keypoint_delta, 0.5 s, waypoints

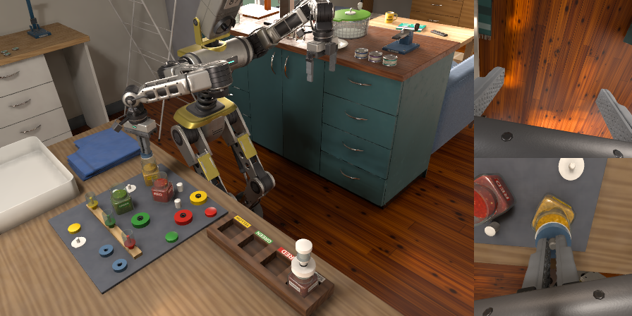R -384 742 1196, 0 100 0, -87 0 50, 9. L 258 563 1347, 0 100 0, 76 0 65, 110. Base. Camera 894, -4 56 83, 100 8 0

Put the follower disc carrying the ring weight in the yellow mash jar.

R500511499497499502505499498 L500500500 B500500500
